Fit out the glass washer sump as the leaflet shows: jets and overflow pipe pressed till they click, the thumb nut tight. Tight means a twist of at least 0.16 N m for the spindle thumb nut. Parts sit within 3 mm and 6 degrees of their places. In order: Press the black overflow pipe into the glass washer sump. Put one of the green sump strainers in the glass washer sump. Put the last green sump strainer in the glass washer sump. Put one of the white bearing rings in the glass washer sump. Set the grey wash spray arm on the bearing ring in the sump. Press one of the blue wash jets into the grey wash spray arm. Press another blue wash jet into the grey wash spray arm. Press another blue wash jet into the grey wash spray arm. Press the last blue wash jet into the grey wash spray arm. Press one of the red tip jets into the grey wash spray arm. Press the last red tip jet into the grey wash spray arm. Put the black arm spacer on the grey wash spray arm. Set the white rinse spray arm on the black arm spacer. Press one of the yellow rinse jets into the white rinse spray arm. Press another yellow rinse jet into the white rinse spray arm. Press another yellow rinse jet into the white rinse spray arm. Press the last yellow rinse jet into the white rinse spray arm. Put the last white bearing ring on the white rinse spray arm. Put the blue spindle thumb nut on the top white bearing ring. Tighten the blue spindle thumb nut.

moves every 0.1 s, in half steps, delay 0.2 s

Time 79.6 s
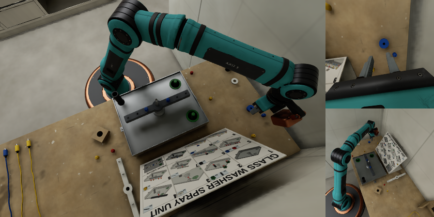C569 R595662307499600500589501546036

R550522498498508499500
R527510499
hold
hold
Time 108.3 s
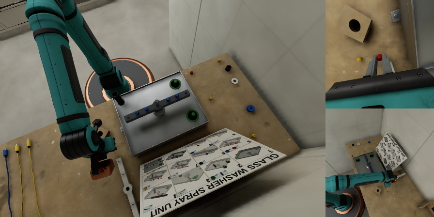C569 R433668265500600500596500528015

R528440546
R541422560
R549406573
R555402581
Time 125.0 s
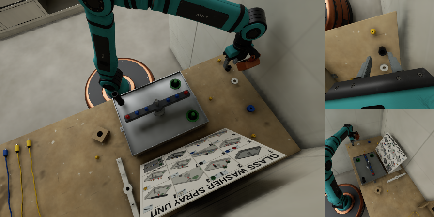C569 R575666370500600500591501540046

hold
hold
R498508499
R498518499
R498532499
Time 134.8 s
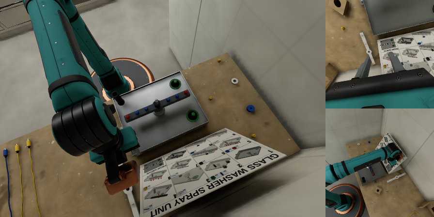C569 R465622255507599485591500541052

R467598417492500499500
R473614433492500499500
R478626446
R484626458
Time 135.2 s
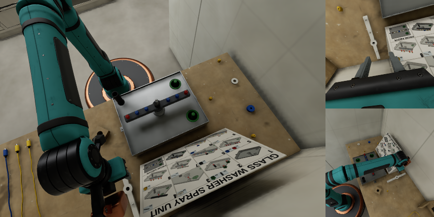C569 R459633236509598481591499541052

R488620468496500498500
R490606478
R493582490
R497558497
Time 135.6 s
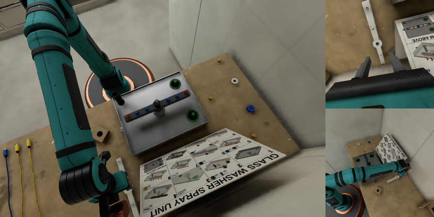C569 R456654228510597479591500541052

R498532499
R499514502
hold
hold
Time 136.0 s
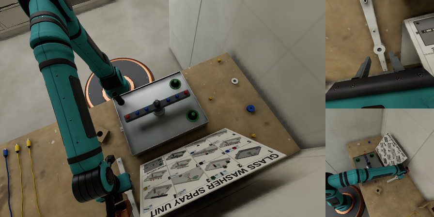C569 R455666226510597478591500541052

hold
hold
R499506502
R500518500
R502532501
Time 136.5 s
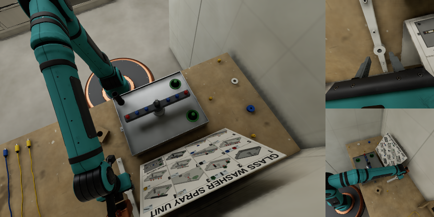C569 R455666227510597478591500541052

R502540501
R501538503
R501530503
hold
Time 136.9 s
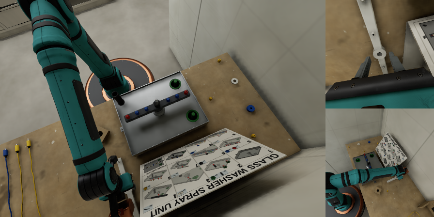C569 R455672226510597478591500541052

R499506502
hold
R499500502500500500460
R499498502500500500460
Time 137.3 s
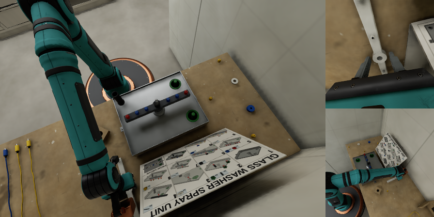C569 R455675226510597478591500541052

R499498502500500500460
R499498502500500500490
R499496502500500500490
R499490502500500500490
R500482500
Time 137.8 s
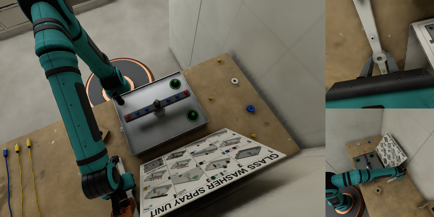C569 R455675226510597478591500541035

R500472500
R499464502
R499464502
R499466502
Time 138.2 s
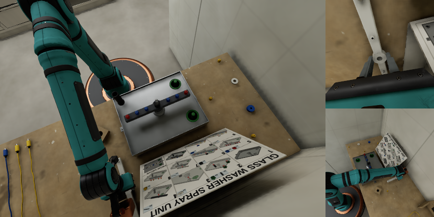C569 R455673226510597478591500541035

R499478502
hold
hold
hold
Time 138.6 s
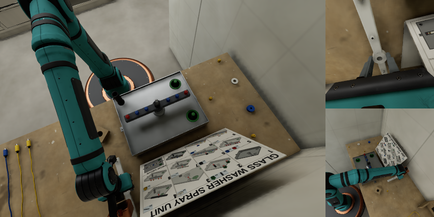C569 R455668226510597478591500541035

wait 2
R499480502
R501462503
R503432508498504499500
R503410517500508500500
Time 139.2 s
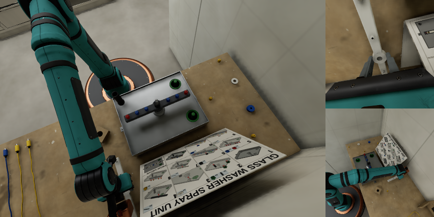C569 R455667226510597478591500541035

R509390530500516500500
R515382546500524500500
R522390563499534502500
R526406577499540502500
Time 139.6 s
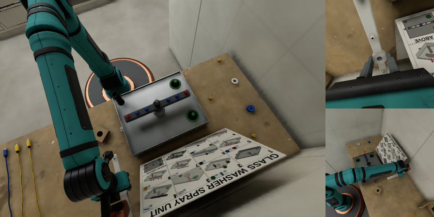C569 R456652229509597477594499535035

R529430584500546500500
R529450587500548500500
R530466588500548500500
R530474589500548500500
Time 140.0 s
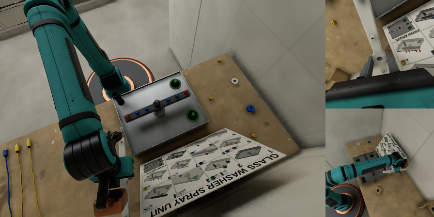C569 R461637242503597475599500512035

R531480590500548500500
R531484590502548500500
R532484591502548500500
R530484590502548500500
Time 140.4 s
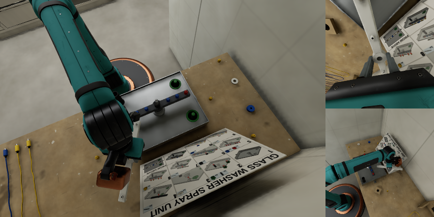C569 R466633257496597475599500484035

R529486592500548500500
R530486591500548500500
R531488591500548500500
R531488590502548499500
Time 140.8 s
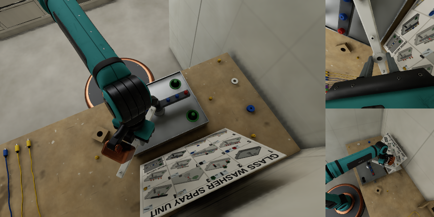C569 R471631272489597477590500457035

R530488592502548499500
R530490594502548499500
R531492594502548499500
R532494591501548499500
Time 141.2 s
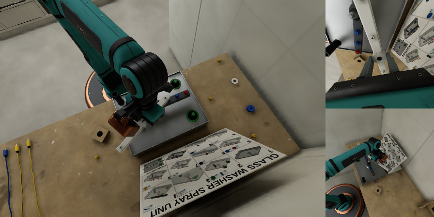C569 R477629287484597481575500433035

R531498590503548500500
R529502586502544501500
R523508569502536501500
R516512549501524498500
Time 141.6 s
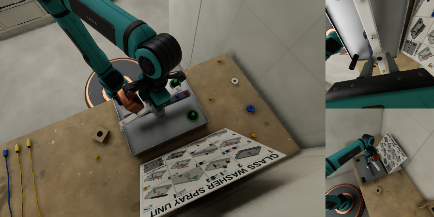C569 R482629302479597486553499415035

R507510526501514498500
R503506512
hold
hold
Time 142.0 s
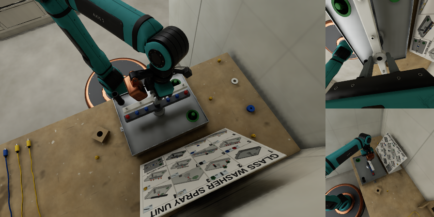C569 R485631310477597489541500409035

hold
hold
R497510501
R497524501
R497542503
